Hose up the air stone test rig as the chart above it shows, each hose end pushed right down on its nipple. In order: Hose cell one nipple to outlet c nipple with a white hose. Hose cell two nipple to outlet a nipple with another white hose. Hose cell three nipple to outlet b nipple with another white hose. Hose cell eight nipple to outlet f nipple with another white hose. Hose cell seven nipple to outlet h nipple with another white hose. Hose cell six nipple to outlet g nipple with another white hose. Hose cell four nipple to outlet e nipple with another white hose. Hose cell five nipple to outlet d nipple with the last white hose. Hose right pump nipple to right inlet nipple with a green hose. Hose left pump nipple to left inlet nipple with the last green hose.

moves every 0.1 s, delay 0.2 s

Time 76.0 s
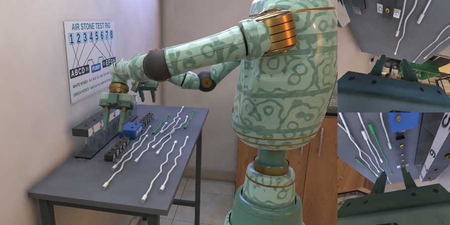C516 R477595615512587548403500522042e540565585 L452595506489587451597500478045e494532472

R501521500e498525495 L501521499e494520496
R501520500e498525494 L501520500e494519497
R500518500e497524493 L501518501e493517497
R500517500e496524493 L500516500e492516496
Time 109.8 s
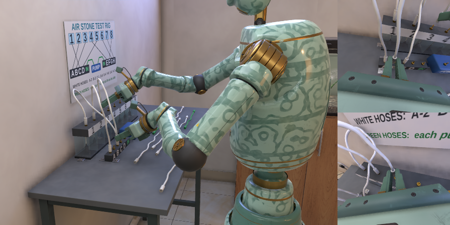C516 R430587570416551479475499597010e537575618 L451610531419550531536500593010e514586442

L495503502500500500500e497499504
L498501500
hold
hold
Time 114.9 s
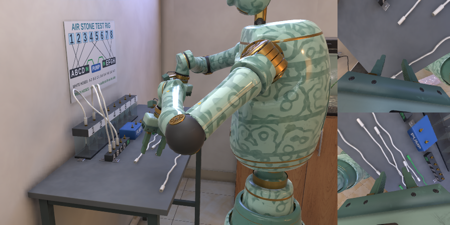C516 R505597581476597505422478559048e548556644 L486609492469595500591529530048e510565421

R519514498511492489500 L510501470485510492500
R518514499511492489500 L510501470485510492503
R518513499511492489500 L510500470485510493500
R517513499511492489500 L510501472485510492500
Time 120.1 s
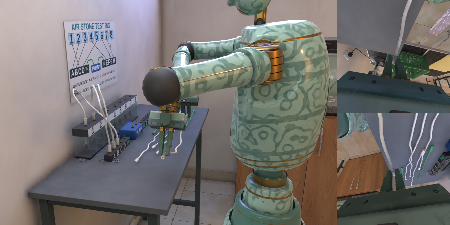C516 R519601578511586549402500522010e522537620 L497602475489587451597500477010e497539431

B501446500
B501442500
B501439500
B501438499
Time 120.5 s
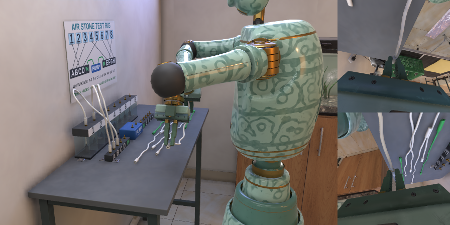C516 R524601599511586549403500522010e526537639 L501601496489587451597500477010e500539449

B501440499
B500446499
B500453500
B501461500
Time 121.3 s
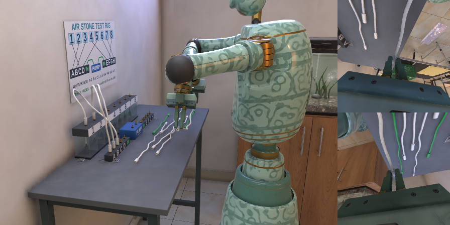C516 R533601639511587549403500523010e535537681 L510601536488586451597500477010e509539491

hold
hold
hold
hold
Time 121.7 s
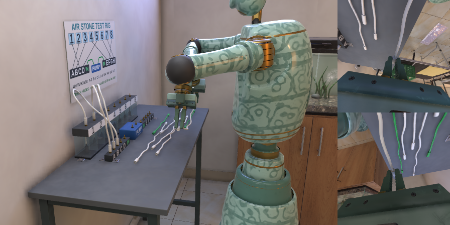C516 R533601639511586549403500523010e535537682 L510601536489587451597500477010e510539493

hold
hold
hold
R498499502499501501500 L499499502502499501500
R495497503497502503500 L497499505504497502500
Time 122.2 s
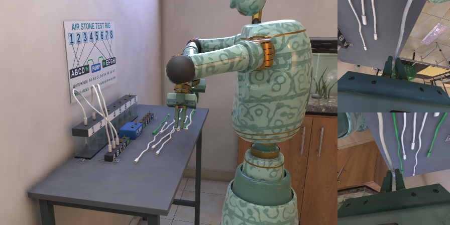C516 R533601639511586549403500523010e535537682 L510601536488587451597500477010e510539493

R491496506493504506500 L495498510508495503500
R486494509491506508500 L493497515511492505500
R483493511489507510500 L491496518513491507500
R482492511488507511500 L490497519514490507500
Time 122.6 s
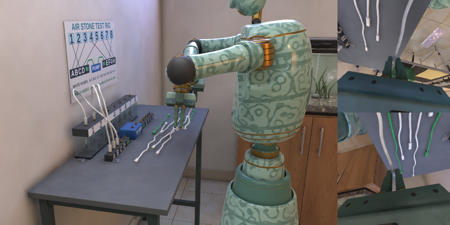C516 R531600640509589544403497526010e538538686 L508601539488589456598504481010e510539492

R481492511488507511500 L490496519515490507500
R481492511489508511500e523515523 L489496519515490507500
R481492512489508511500 L489496519515490507500
R480491512488507511500 L489496519515490507500
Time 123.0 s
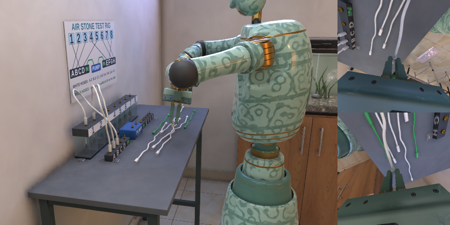C516 R523597645499596528408489537010e546541698 L504600546484595472599516497010e512542490

R480491512488507511500 L489495520515491507500
R480491512488508511500 L489495520515491507500
R481490512488508511500 L489495519515490507500
R480490512488508511500 L489494519515490507500
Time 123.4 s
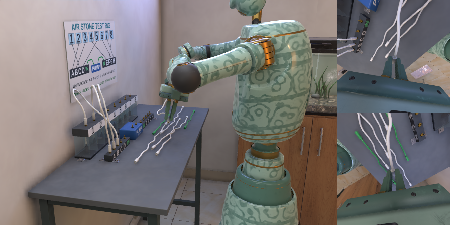C516 R514593650486598512415482550010e556547707 L499598555477597490596524516010e514545488

R480490512488507511500 L489494519515490507500
R480490512488507511500 L489494519515490507500
R480489512488508511500 L489494519515490507500
R480489512488508511500 L489494518515490507500
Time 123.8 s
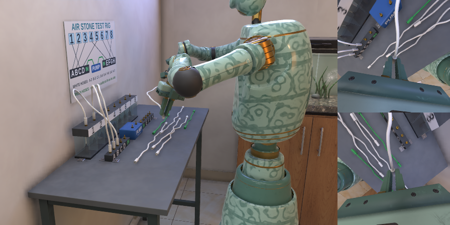C516 R504589656470595495425480564010e568552713 L493596564466594508588529539010e515549487

R480489513489508512500 L488494518515490508500
R480489513489508512500e518510505 L488494518515490508500
R481489513488508511500 L489493518515490507500
R480489513488507511500 L489493519515491507500
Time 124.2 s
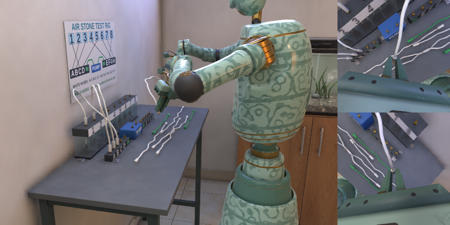C516 R497585661456589485435481574010e573554716 L489594571456587520579528555010e516552488

R478490510488507511500 L489495520515491507500
R475492507488508511500 L490497521515490507500
R468498500489508511500 L491501524514491507500
R460503493489507510500 L492506528513491507500
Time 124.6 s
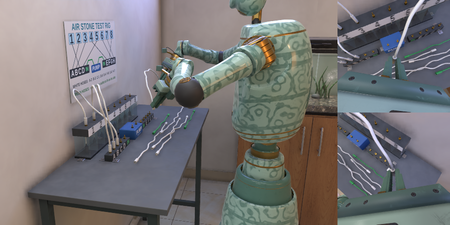C516 R488581666441577476446485583010e579557717 L484591579443577530567521571010e516557490

R454508487490507510500 L494511531512491506500
R451511483490507510500 L495513534512492506500
R454511482491506509500 L496514536511493506500
R459510484492505508500 L497515538510493505500
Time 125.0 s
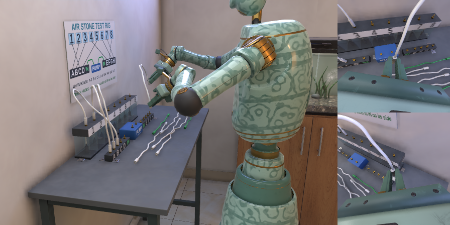C516 R471581664428563471457493590010e574565711 L480593590432564535555512583010e516567499

R470508488494504506500 L498517542508495504500
R480506491497503503500 L499518546506497503500
R488504494 L501518549504498502500e503512547
R493502495 L501518549502498501500e502507548
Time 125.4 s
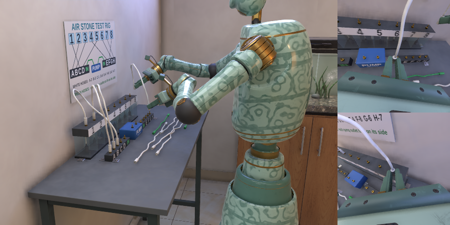C516 R454586658420552470464499593010e564573700 L477600606424554537546504589010e517578515

R496502497 L497517545501499501500e502503545
R497502497 L494516540501500501500e503500538
R498501498 L491512529e501496528
R499500499 L490508518501500500500e499495517
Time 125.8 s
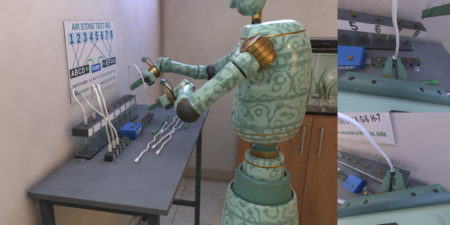C516 R450588656419551470465500594010e561574696 L476609629422551536542501591010e519582538

L492505508
L495503503
hold
L500500500
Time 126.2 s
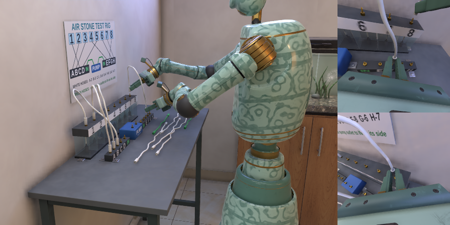C516 R449588656419551470465500594010e561574696 L472612635421550537542500591010e519581543

hold
L500500500
hold
hold
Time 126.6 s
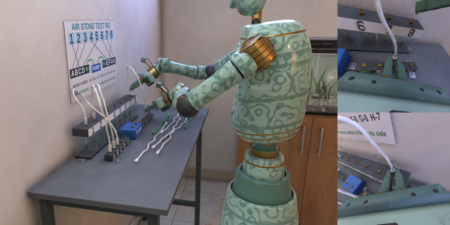C516 R449588656419551470465500594010e561574696 L471612636422550537542500591010e519581543

R500502500 L500502500
R500505500 L500504499
R500506499 L500505499
R501505499499500501500 L500505499
R501507500 L501508500
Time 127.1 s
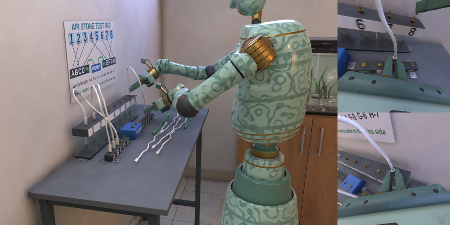C516 R449589656419551470465500594010e561574696 L471614636422550537542500591010e519581543

R501510500500500500500 L501510500
R500514500 L500513500
R500516500 L500515500
R500514500 L500514500
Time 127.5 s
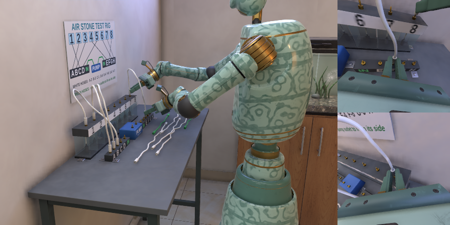C516 R449592656418549470465500594010e562576695 L471616636421549537542500591010e520582543

hold
hold
R500505500 L500506500
R500502500501500497512 L500502500498500497512
R500501500
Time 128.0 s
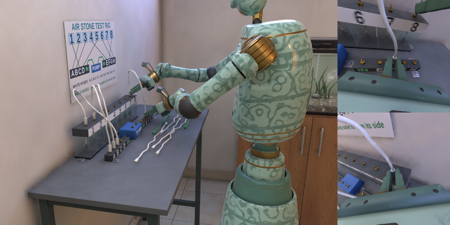C516 R449593655418548470465500594010e562577695 L471617636420547537542500591010e520582544

L500501500
hold
R502499499 L502498499
R505498501 L504498498
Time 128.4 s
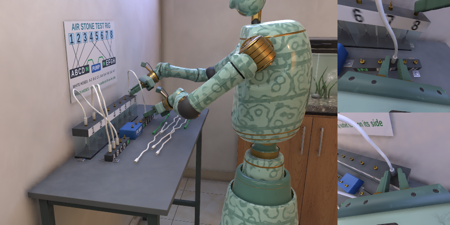C516 R449594656419551470466500594022e562576695 L471618636421550536542500591022e520583544

R510496503 L508497496e499500495
R520491507501499499500 L514495494499501499500e499500492
R530486510502498498500 L517493492498502499500
R538482513503498497500 L518493492496503498500
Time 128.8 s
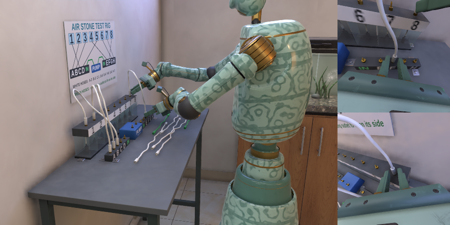C516 R451593656419551470466500594022e563576696 L473617635422550536542500591022e520583543

R543479515504497496500 L517494492494504498500
R546478516505496495500 L516494492493504497500
R548479516506496494500 L516493492492505497500
R549484517507495493500 L519490492491507496500e496496495
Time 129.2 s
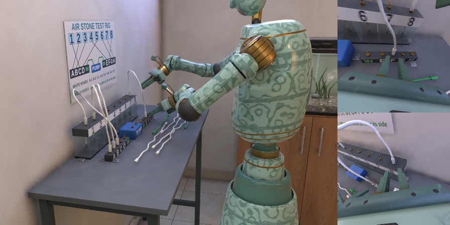C516 R466586662422555471463497593022e573572707 L480614632425554537546504588022e520583539

R550489517508494492503 L521489490489508495503e495495495
R548495515510493491500 L521488486487508494500e495495495
R544500511511492490504 L519489481486508493503e495495493
R532505502511492489500 L510492471486509493500e492492483
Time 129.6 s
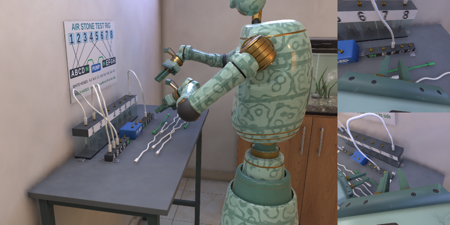C516 R487579669429565472457491590024e587560719 L488611628432563536555512582025e519582536

R518510492511492488504 L501496462485510494503e490488473
R506514483511493488500 L493500453485510493500e489484464
R500516479511493489503 L488502449485510493503
R499516477512492489500 L486502447485510493500
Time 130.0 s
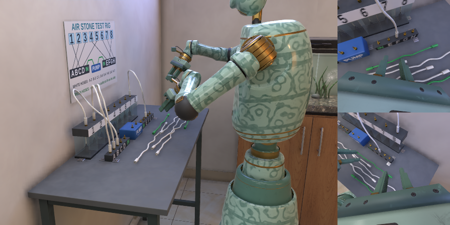C516 R500581671442578477445485582032e591553722 L493607616443576531567522571031e516579529

R499516477512492489503 L487502446485510493504
R498516478512493489500 L487502445485509493500
R497515478512493490504 L487501446485509493503
R498515478511493490500 L486501446485510493500
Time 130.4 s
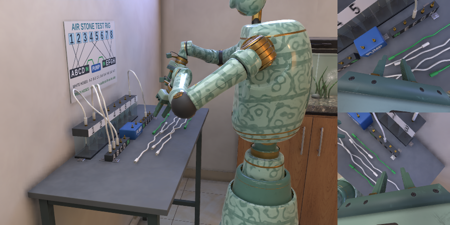C516 R500588661458589485434481573038e576556716 L488608594455587521579528554038e513571511

R498515478511493489503 L486501445485510493504
R498514478512492489500 L486501445485510493500
R498514478512492490503 L486501445484510493503
R498514478511493490500 L486500445484509493500
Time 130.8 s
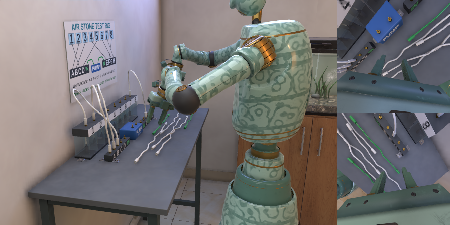C516 R499595651475597499423480561045e557556704 L483609569468594506590529533045e516561493

R498514478511493490504 L487500445485509493503
R498514479511493490500 L487500445485510493500
R498514479512493490503 L487500446485510493503
R497513479512493490500e476499461 L487500447485510493500
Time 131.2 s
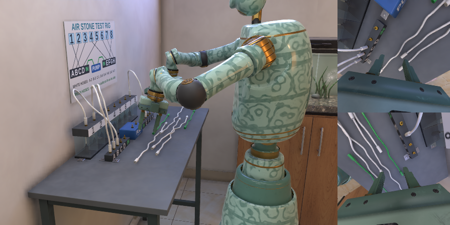C516 R498601643487598512415483550052e547554694 L478609548476597491596525516051e518556486

R497513479511492490500 L487500449485510494500
R498515481511492490500 L489503458485510494500
R499515484511493490500 L492507470485509494500
R499516488511493491500 L496511487485509494500
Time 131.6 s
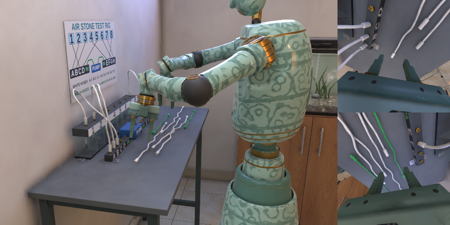C516 R497607634500596528408489538055e537553678 L472610526484595473599516496054e521552480

R499515492510493492500 L499513498486509495500
R500512495507495494500 L501511504490507496500
R500507497504497496500 L501508504494504497500
R501503498502498498500 L501504502497502499500
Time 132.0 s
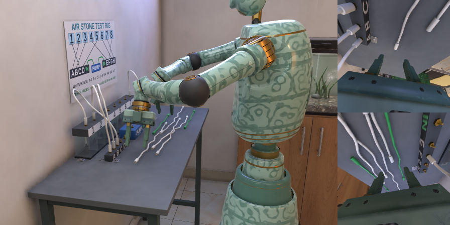C516 R496614628510589544404497527055e532554662 L470614518488589456598504480054e519554484

hold
hold
hold
R499503500500500500463 L501502501500500500469
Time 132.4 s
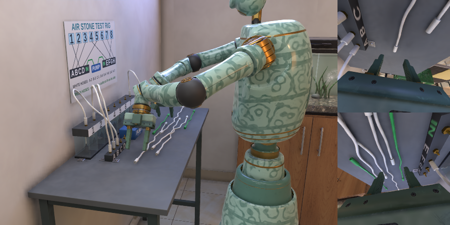C516 R496616627512587548403500524055e532555658 L470616519488587451597500476054e517555487

R499506500500500500462 L501506501500500500468
R499511500 L501511500
R500514500 L501515500
R500517500 L501518500
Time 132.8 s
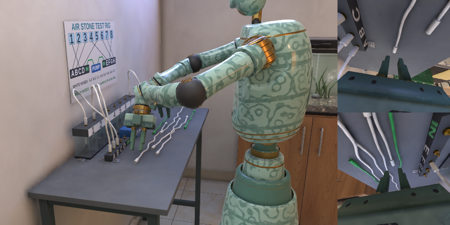C516 R496617627512587548403500524017e532556658 L471617519488587451597500476022e518556487

R500516500 L500517501
R501513500 L500513500
R501508500 L501507500
L501503500
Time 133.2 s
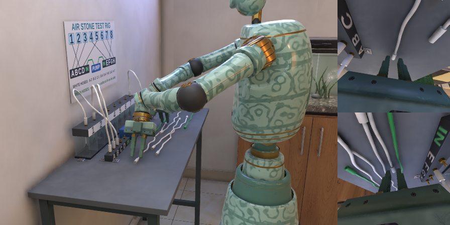C516 R495624627512587548403500524017e534561656 L471625519488587451597500476022e518560489

R500501500
hold
R500500500500500500484 L500499500500500500478
R501499500
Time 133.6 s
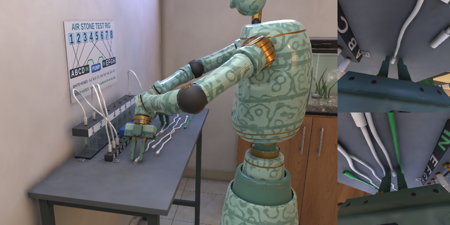C516 R495626628512587548403500524017e534562655 L471627519488587452597500476022e518561489

hold
hold
hold
hold
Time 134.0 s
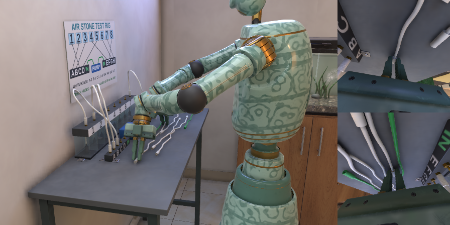C516 R496626628512587548403500524010e534562655 L471627519488587452597500476010e518561489

R500494499499501502500 L501494501502499501500
R499487499497503505500 L501488503505498502500
R499479500494506508500 L501479507509495502500
R500475502492509510500e501489527 L502473512512493503500
R502476508491511512500e505491535 L502473521515492504500
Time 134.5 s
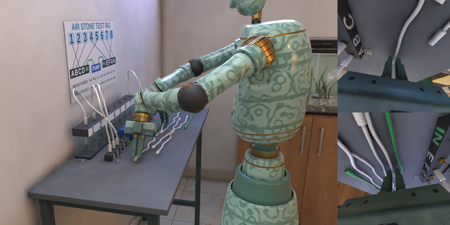C516 R495623627509589545404496527010e534561657 L471624520488589456598503478010e519559488

R504480516491511512500e510494542 L503477530516492504500
R505484525490510512500 L502480538516492504500
R505487530490511513500 L503482543516492504500
R506488531491511513500 L503482545516492504500
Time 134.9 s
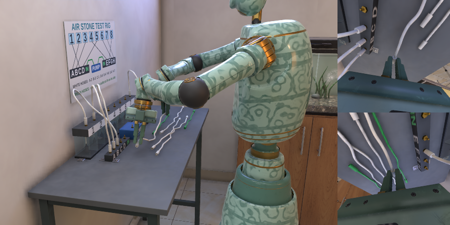C516 R496613633496595530412483544010e538557677 L471612532486596476599513493010e519554485

R507488530491511513500 L503482546516492504500
R507488530490510513500 L502482545517492504500
R506488531490510513500 L503483545517492505500
R506488531490511513500 L503482545516492505500
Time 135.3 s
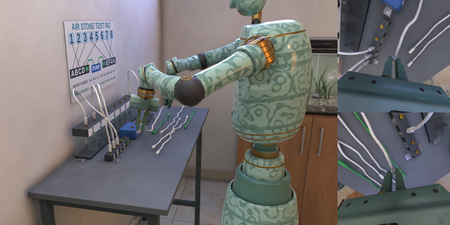C516 R498608645483597520423475558010e546557692 L472606549482598494598519507010e516554488

R506487531491511513500 L502482545516493505500
R505487531491511513500 L502481544517493504500
R505487531490510514500 L502481544517492504500
R506487531490510514500 L502481544517492505500
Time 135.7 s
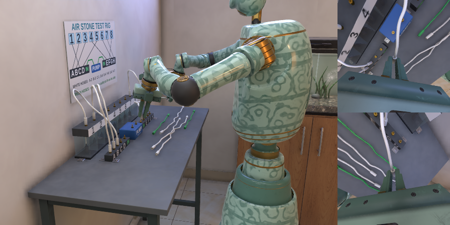C516 R501603658467594510438471573010e562558707 L472598568474595515595522523010e514555493

R506486531490511513500 L502481544516492505500e496512520
R506486531490511513500 L502481544516492505500
R506486532491510514500 L502481544516492505500
R506486532491510514500 L502480544517492505500
